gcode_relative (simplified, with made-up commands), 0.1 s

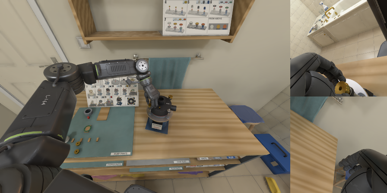R 419 -384 383, 0 0 -100, 100 0 0, 81, tips 13 -10 103, 18 89 104, 3 90 105, -11 90 102, -24 88 86. L 483 110 229, 0 0 -100, 54 84 0, 17, tips 12 -25 104, 20 -54 105, 6 -55 105, -8 -36 47, -18 -35 43. Base. Head 18 42. Camera 134 25 614, 71 23 -67, 31 -95 0

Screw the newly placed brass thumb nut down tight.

T2 G91 G1 X0.0 Y0.0 Z0.0 A0.0 B0.0 C0.0 S2.1
T2 M100 (thumb) -1.1 9.6 4.0
T2 M100 (index) 1.1 -4.6 2.2
T2 M100 (middle) 0.6 -5.3 2.5
